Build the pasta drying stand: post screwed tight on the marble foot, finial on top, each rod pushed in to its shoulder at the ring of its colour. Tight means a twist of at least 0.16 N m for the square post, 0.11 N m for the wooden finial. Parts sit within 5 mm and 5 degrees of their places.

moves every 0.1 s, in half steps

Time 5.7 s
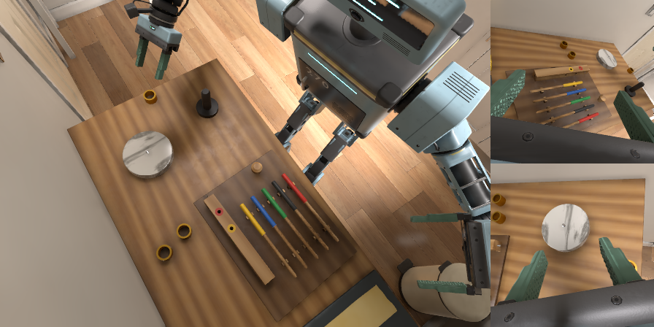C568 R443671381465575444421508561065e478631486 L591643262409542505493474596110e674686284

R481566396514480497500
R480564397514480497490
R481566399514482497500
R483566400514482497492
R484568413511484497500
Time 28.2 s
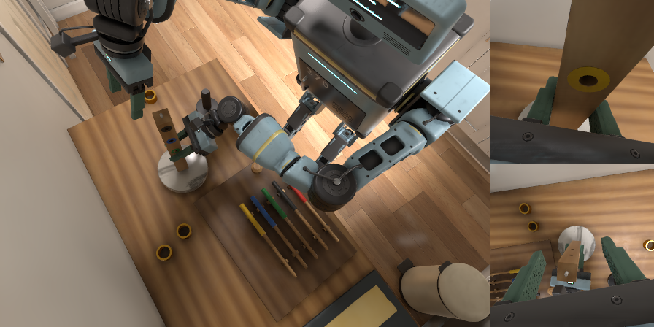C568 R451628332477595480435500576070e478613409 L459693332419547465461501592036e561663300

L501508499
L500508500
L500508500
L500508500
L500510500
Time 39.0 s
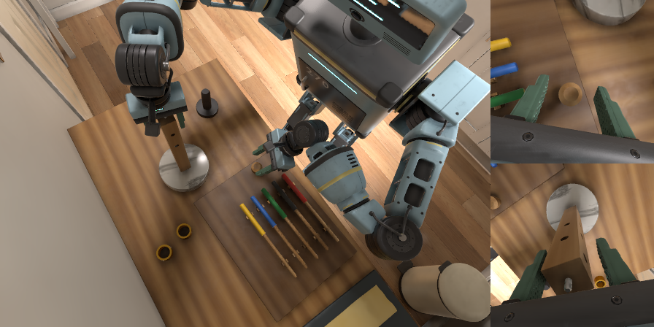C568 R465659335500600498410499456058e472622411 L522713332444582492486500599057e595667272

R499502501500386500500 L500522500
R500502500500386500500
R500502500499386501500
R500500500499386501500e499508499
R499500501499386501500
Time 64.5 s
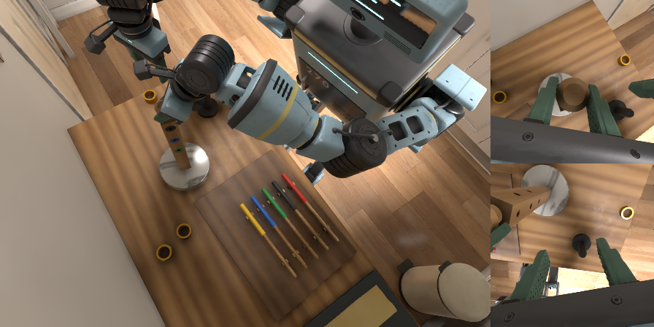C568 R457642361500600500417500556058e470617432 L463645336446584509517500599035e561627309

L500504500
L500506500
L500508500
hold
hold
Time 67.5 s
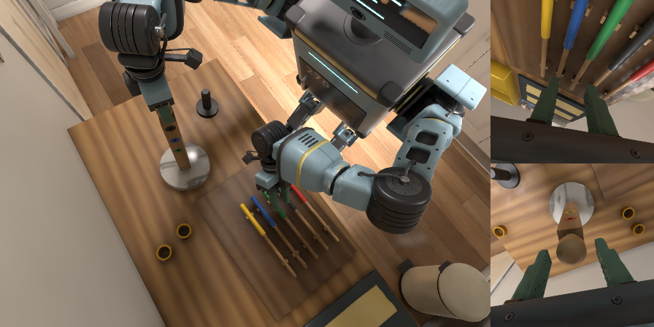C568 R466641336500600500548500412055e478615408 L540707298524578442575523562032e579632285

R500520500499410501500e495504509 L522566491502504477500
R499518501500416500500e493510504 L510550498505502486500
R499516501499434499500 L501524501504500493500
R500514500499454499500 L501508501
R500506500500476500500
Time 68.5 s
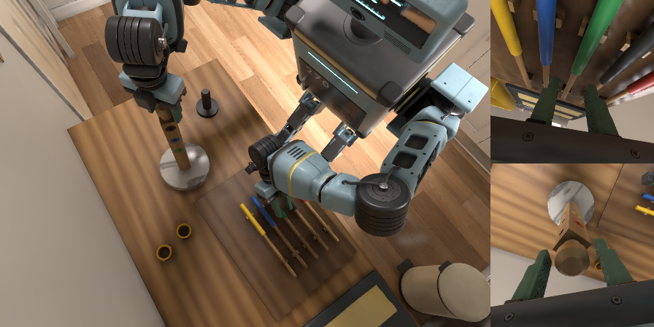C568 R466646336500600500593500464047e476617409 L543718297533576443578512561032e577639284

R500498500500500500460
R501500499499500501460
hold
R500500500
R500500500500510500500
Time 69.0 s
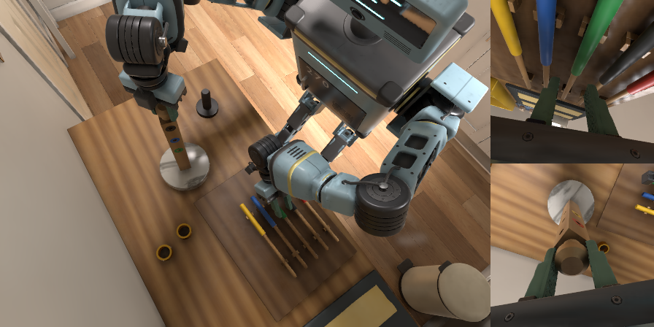C568 R466646336500600500593500463035e476617409 L543718297533576443578512561032e577639284

R500500500501540499500
R501500501501566499500
R503500500501578499500
R501500499501580499500
R501500499503580500500
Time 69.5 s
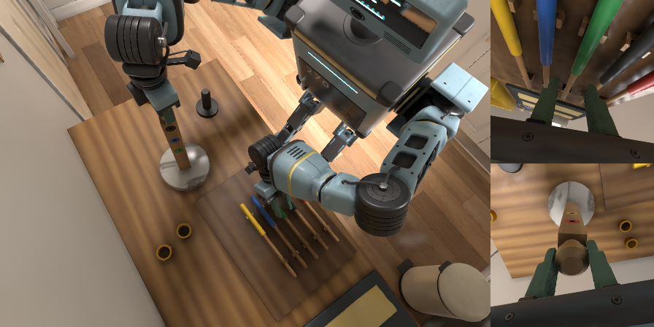C568 R466646336500600500553500415035e476616409 L543718297533576443578512561032e577639284

R503500500501578501500
R500500500501578501500
R501500499501578499500
R501500499501580499500
R501500499501580501500
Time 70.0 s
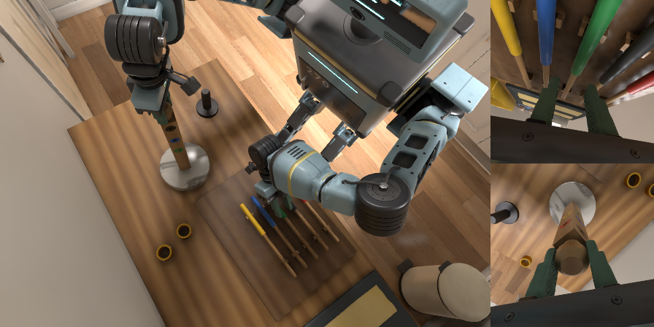C568 R466646337500600500482500402035e477615410 L543718297533576443578512561032e577639284

R501500501501578501500
R501500501501578501500
R501500499501580499500
R501500499501580499500
R500502500501578501500
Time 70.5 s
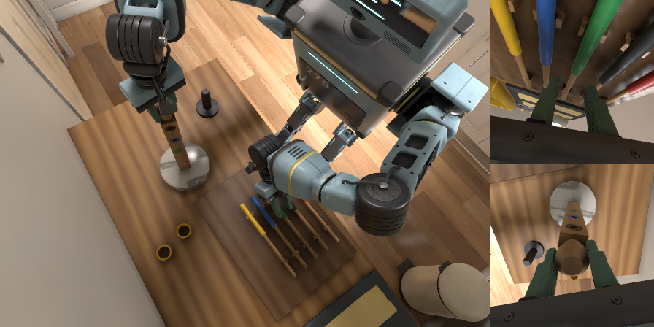C568 R466646337499600499420499440035e478613410 L543718297533576443578512561032e577639284

R500502500501578501500
R500502500501580501500
R500502500500580500500
R500502500500580500500
R500502500501578501500
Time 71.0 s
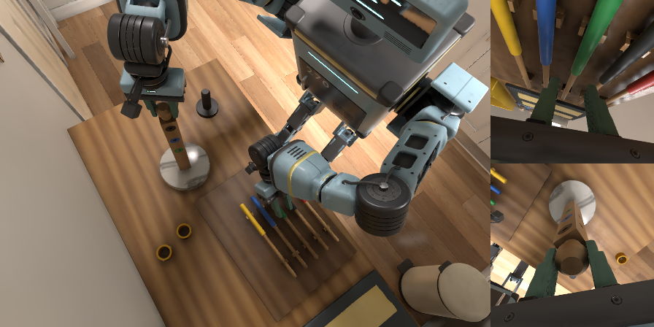C568 R466646337498600500401498510035e479610411 L543718297533576443578512561032e577639285

R500500500500578503500
R501500501500580503500
R501500501500580503500
R500500500501578501500
R500502500501578501500
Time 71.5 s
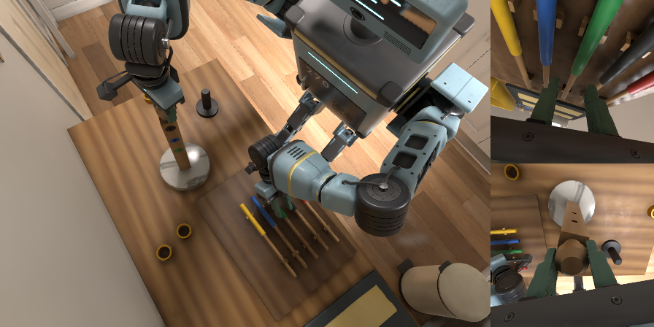C568 R466646337498600500433498574035e481608411 L543718297533576443578512561032e577639284

R501502501501580501500
R501502501501580501500
R500502503501578501500
R500502503501578501500
R501500501501580501500
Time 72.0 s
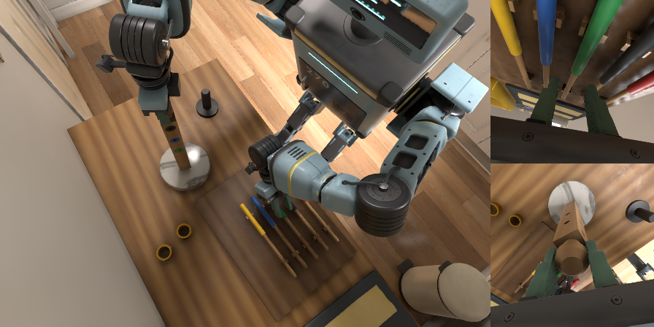C568 R466646337497600500501500600035e483605411 L543718296533576443578512561032e577639284

R501500501501580501500
R501500501501578501500
R500500503501578501500
R501502501501580501500
R501502501503580500500
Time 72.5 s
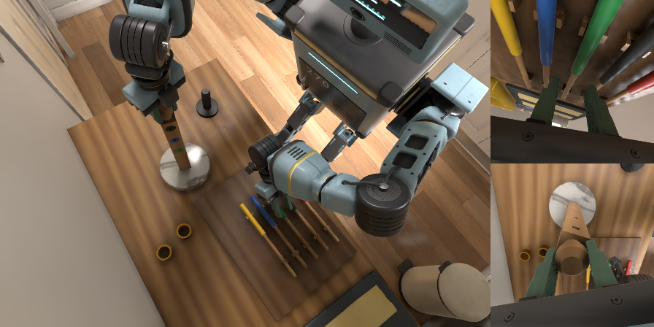C568 R466645337497600501569501572035e485603410 L543718297533576443578512561032e577639284

R503502503503580500500
R501500501503578500500
R501500501503578500500
R501500501503574500500
R501500501501546499500
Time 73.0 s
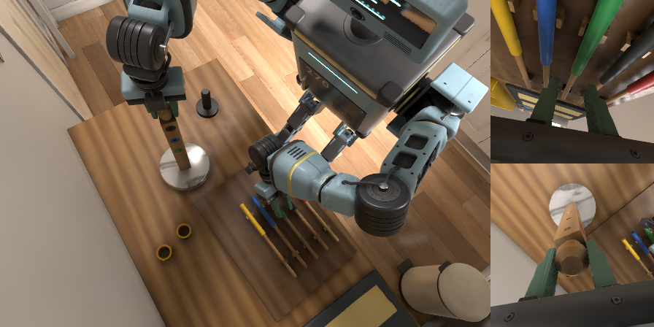C568 R466645337498600503599502511034e488600409 L543718297533576443578512561032e577639284

R501500501500516500500
hold
hold
R501500501500500500515
hold
R501500501
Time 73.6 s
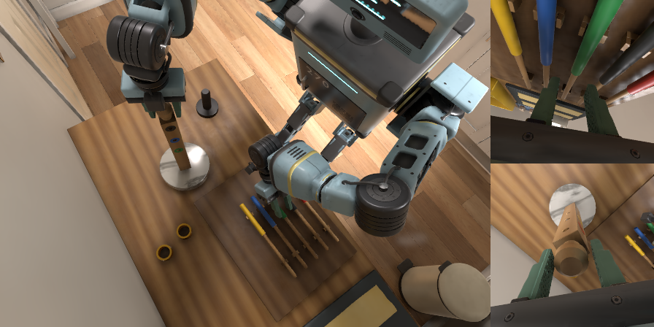C568 R466645337498600503600502508050e489600409 L543718297533576443578512561032e577639285

hold
R500500500500492500500 L500502500
R500500500499454499500e482516505 L497516503504502496500
R499500499499414499500 L494532506507502493500
R497502500499396499500 L493536504505502491500
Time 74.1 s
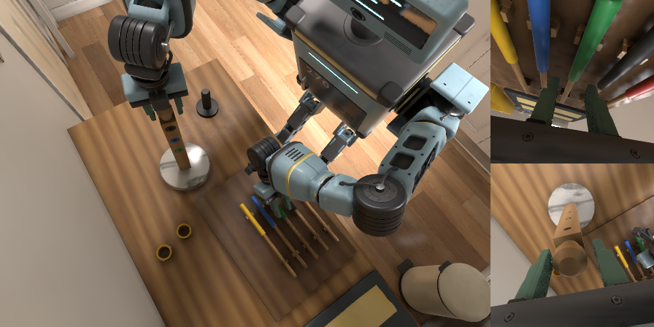C568 R466646337498600502592501540049e486603410 L543722297534576445579508561032e576642285

R499500499497392500500 L494530503
R500500500497392500500 L499526501501500499500
R500500500497392500500 L500522500503500500468
R500500500497392500500 L500514500
R499500499499392499500 L500504500500500500500
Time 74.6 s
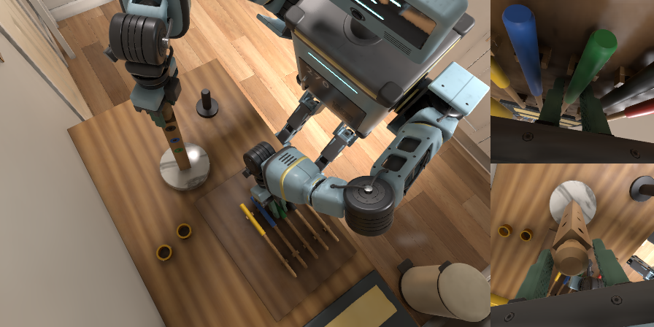C568 R466646337497600499524501597049e481608412 L542728297536576446580505560021e574647286

R500500500500392500500e490512499
R500500500500392500500
R500500500497392500500
R500502500499392499500
R500500500500392500500
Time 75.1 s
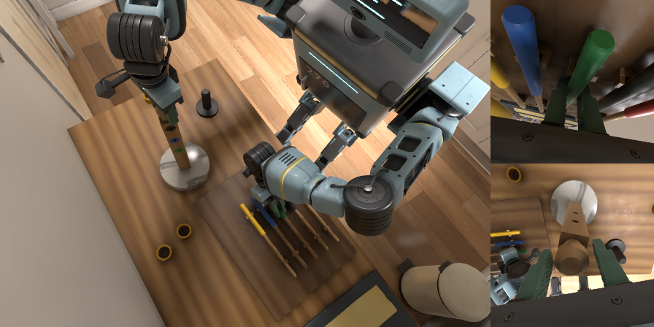C568 R466646337500600498424501565049e478612411 L542728297536576446580505560014e574646286

R501500499499392501500e494512497
R501500499497390500500
R500500500497390500500
R499500501500392500500
R499502501500392500500
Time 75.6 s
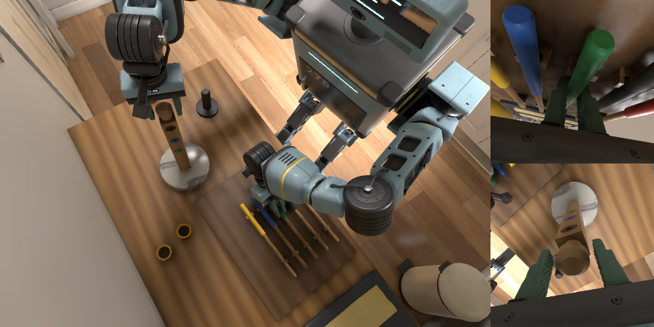C568 R466646337501600499405500469049e476616410 L542728297536576446580505560014e574646286

R500500500499392501500e497508497
R500500500499392501500
R500500500497392500500
R500502500497392500500
R499500501499392501500e497508497
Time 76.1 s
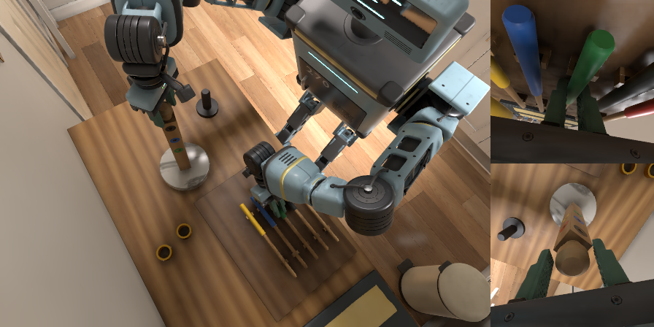C568 R466646337501600500477500403049e475619409 L542728297536576446580505560014e574646286

R500500500499392501500e504492501
R501500499499392501500
R500500500497392500500
R499502501499392499500e497508497
R499500501499398501500
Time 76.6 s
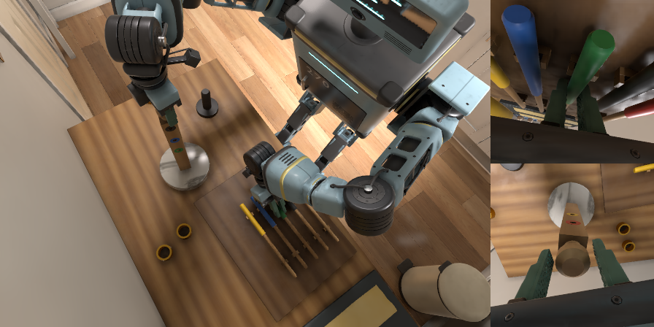C568 R466646337501600500570499429049e474620409 L542728297536576446580505560014e574646286

R500500500499436501500
hold
R500500500500496500500
hold
hold
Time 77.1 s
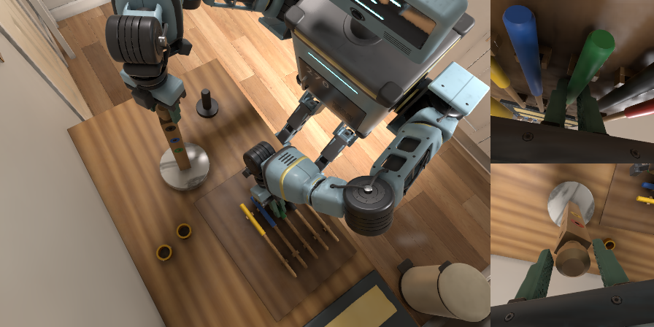C568 R466646337500600500588500452049e474620409 L542728297536576446580505560014e574646286

R500500500500502500460
R500500500500502500460
R500500500500500500460
R500500500500500500464
R500500500500506500500
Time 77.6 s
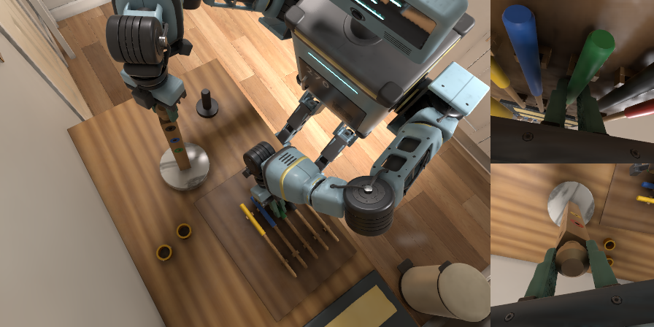C568 R466646337500600500587500451035e474620409 L542728297536576446580505560014e574646286

R500500500500532500500
R500500500501562499500
R500500500501576499500
R500500500501580499500
R499500501500580500500
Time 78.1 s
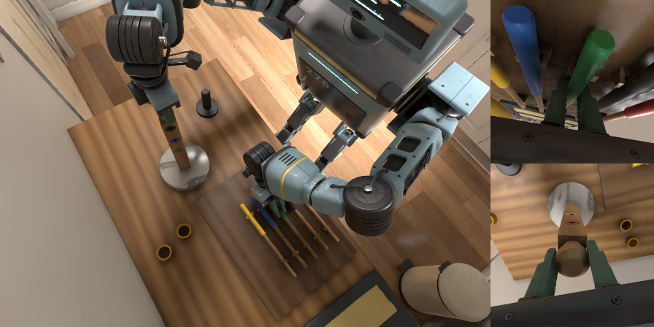C568 R466646337500600500557500418035e474620409 L542728297536576446580505560014e574646286

R499500501501578501500
R499500501503578500500
R499500501503580500500
R500500500503580500500
R500500500501580499500
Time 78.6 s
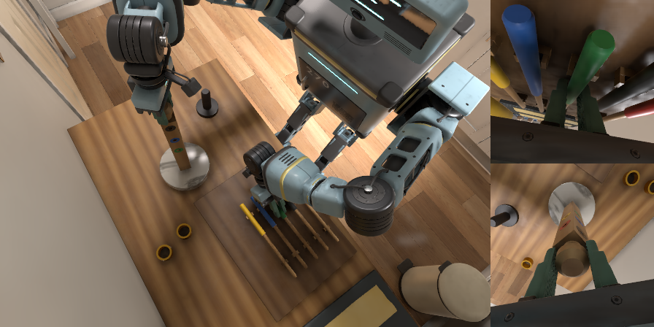C568 R466646337500600499479499402035e475618410 L542728297536576446580505560014e574646286

R500500500500580500500
R499500501500578500500
R500500500500578500500
R501500501500580500500
R501500501500580500500
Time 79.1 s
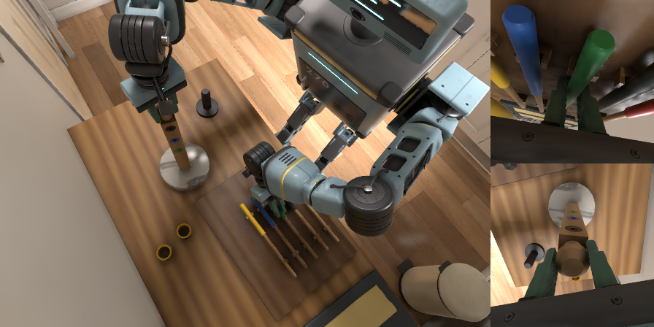C568 R466646336499600498418498443035e476616411 L542728297536576446580505560014e574646286

R501500501501578501500
R501500501501578501500
R501500501500580500500
R501500501500580500500
R501500501501578501500
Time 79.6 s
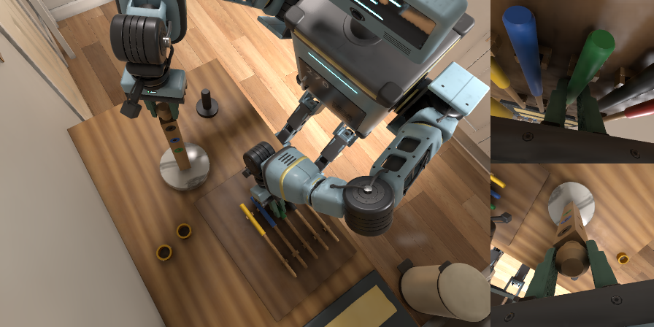C568 R466646336497600499401497514035e477614411 L542728297536576446580505560014e574646286

R501500501501578501500
R501500501501580501500
R501500501501580501500
R503500503501578501500
R503500503500578503500
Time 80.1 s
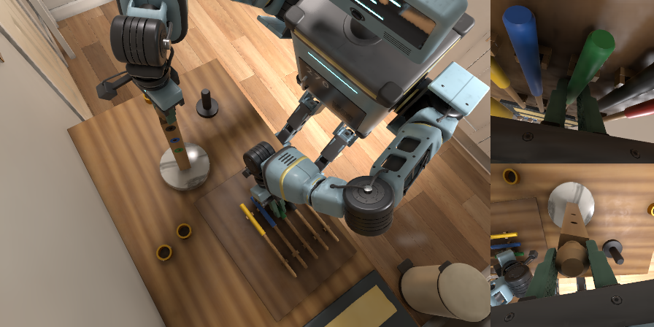C568 R466646337497600500431498572035e478612411 L542728297536576446580505560014e574646286

R501500501500578503500
R503502500500578500500
R503502500500580500500
R504502501500580500500
R503500500500578500500
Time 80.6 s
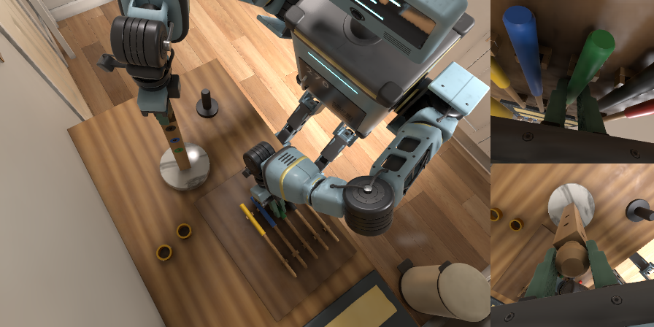C568 R466646337496600501505499600035e480610410 L542728297536576446580505560014e574646286

R503500500501578501500
R503500500501578501500
R503502500501580501500
R503502500501580501500
R503502500500578500500
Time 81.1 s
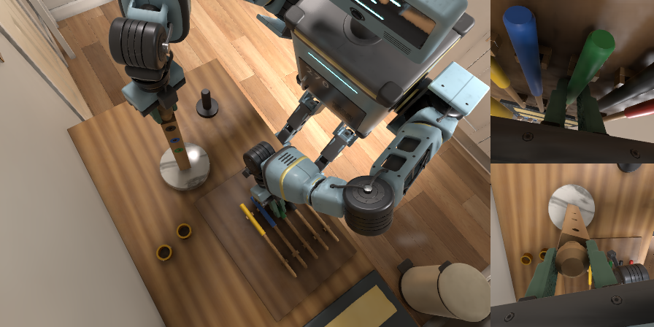C568 R466646337497600503572500570035e482608409 L542728297536576446580505560014e574646286

R503500500500578500500
R503500500503578500500
R503500500503580500500
R503500500501578501500
R503500500500552500500
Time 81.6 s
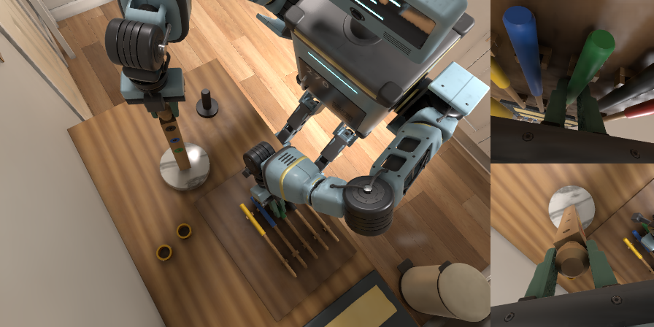C568 R466646337499600504599500511035e484605409 L542728297536576446580505560014e574647286

R503500500500520500500
hold
hold
R501500499500500500514
hold
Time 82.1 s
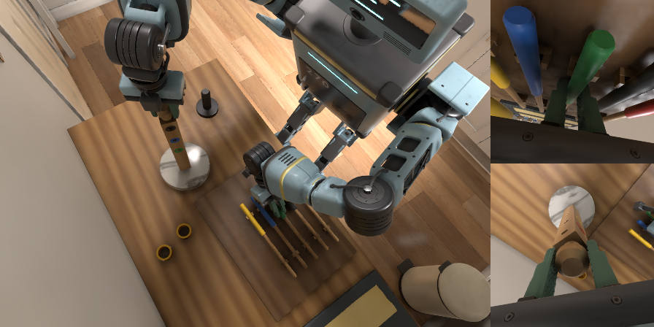C568 R466646337500600504600500494043e484605409 L542728297536576446580505560014e574646286

R500500500
hold
R499500501500482500500
R500500500499440499500
R499500499497404500500
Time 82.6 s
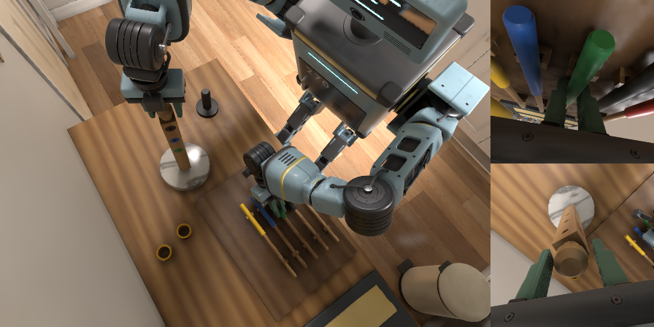C568 R466646337499600504599500514049e484606409 L542728297536576446580505560014e574646286

R497500500497390500500
R499500501497388500500
R500500500497390500500e487510504
R499500499497390500500
R500500497497388500500
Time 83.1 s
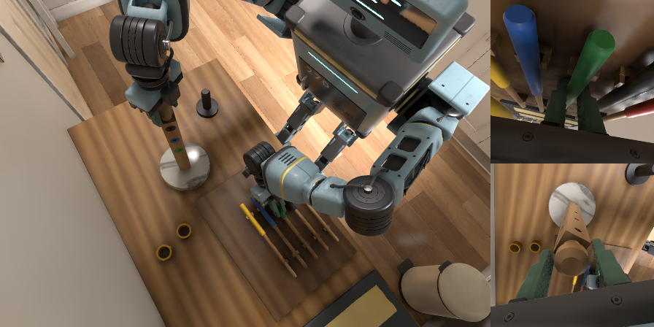C568 R466646337497600501548501588049e480609411 L542728297536576446580505560014e574646286

R500502500499388499500
R500500500500390500500
R500500500499390501500e493508502
R501500499497390500500
R500498500499390499500
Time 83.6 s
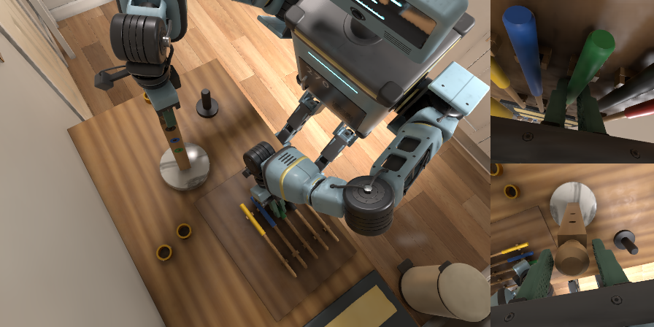C568 R466646337498600498440500580049e477613412 L542728297536576446580505560014e574646286

R500500500500388500500
R500500500500388500500
R500502500499390499500
R500500500499390499500
R499500501499388501500e497508497
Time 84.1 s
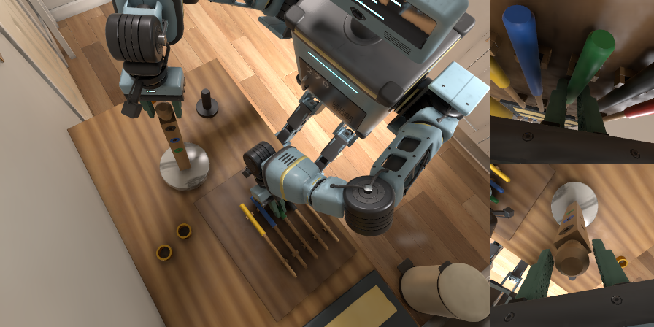C568 R466646337501600498401501489049e475618410 L542728297536576446580505560014e574646286

R500500500499388501500
R500500500499390501500
R500500500499390501500
R500500500499388501500
R500500500500388500500
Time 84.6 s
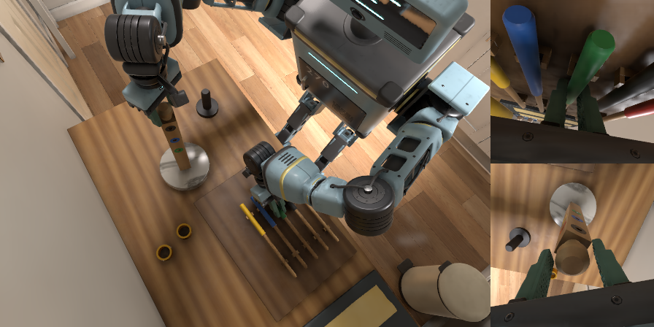C568 R466646337501600499460499408049e474621409 L542728297536576446580505560014e574646286

R499502501500390500500e500504494
R500500500499390501500
R500500500499388501500e501500501
R500502500497388500500e501494504
R500500500497390500500
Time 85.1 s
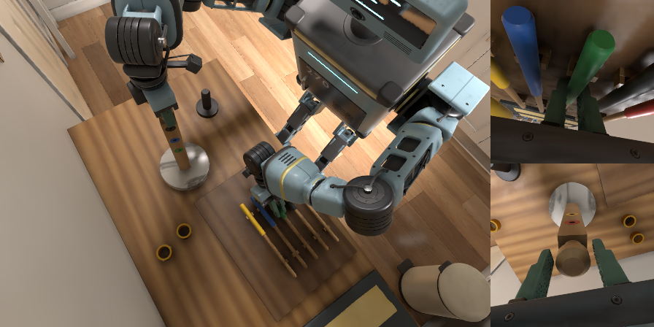C568 R466647337501600500559500419049e474621408 L542728297536576446580505560014e574647286

R500498500499406501500
R500502500500448500500
R500500500
hold
hold
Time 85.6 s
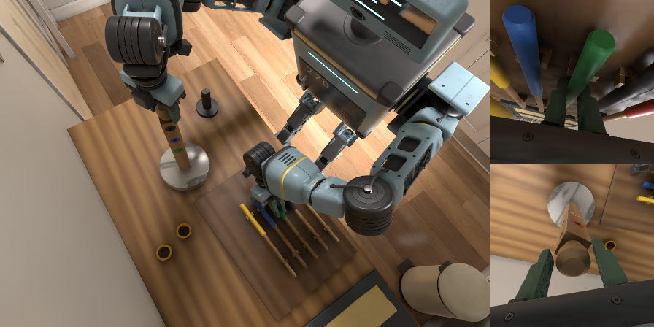C568 R466646337500600500587500451049e474622408 L542728297536576446580505560014e574646286

R500500500500500500460
R500500500500500500460
R500500500500500500460
R499500501500500500490
R499500501500512500490
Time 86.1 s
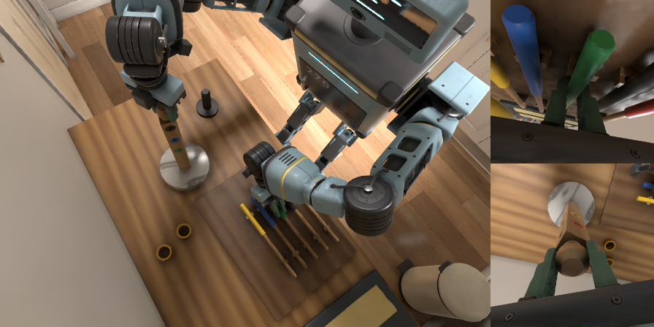C568 R466646337500600500587500451035e474622408 L542728297536576446580505560014e574646286

R500500500500544500490
R500500500500570500500
R500500500501578501500
R499500501503578500500
R499500501503578500500
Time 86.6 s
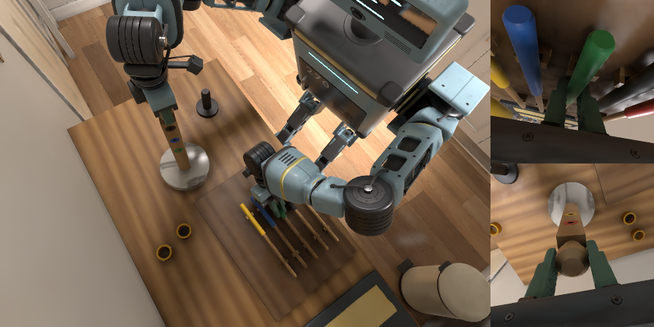C568 R466646337500600500540500408035e474621409 L542728297536576446580505560014e574646286

R500500500503580500500
R500500500501580499500
R500500500501578499500
R500500500500578500500
R500500500501580501500
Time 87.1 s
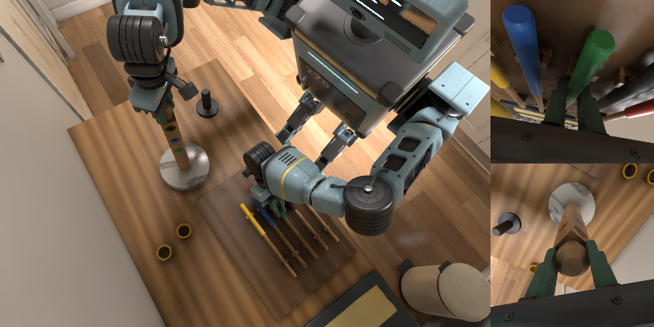C568 R466646337500600499467499406035e474620409 L542728297536576446580505560014e574646286

R500500500501580501500
R500500500500578500500
R500500500500578500500
R500500500500580500500
R501500501500580500500
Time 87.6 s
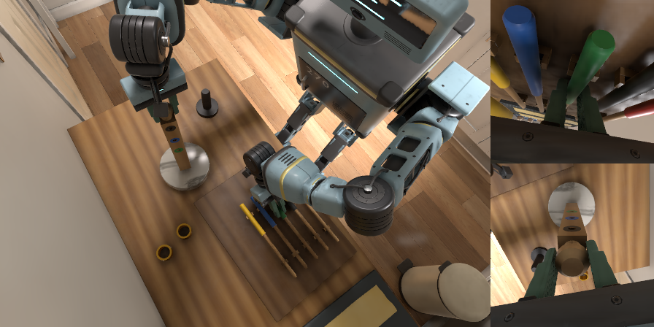C568 R466646336498600498412498453035e475618410 L542728297536576446580505560014e574646286

R501500501500578500500
R501500501500578500500
R501500501500580500500
R501500501500580500500
R501500501501580501500
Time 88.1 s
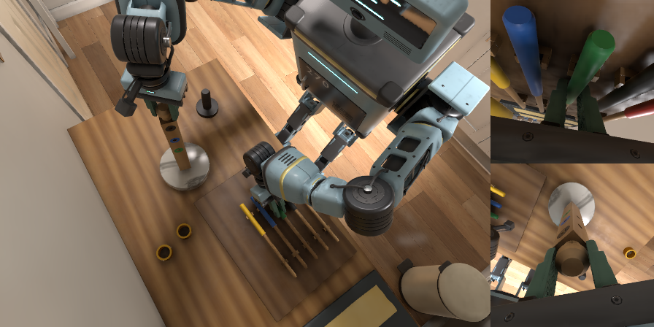C568 R466646336497600499402497518035e475616411 L542728297536576446580505560014e574646286

R501500501501578501500
R501500501501578501500
R501500501501580501500
R501500501501580501500
R501500501501578501500
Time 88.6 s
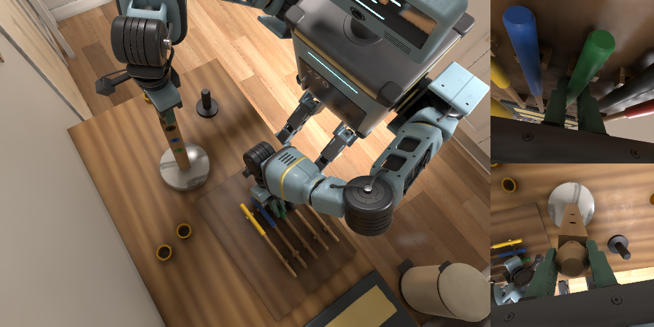C568 R466646337497600500440498580035e477614410 L542728297536576446580505560014e574646286

R501500501500578500500
R501500501500580500500
R503500500500580500500
R503500500499578501500
R503500500500578503500
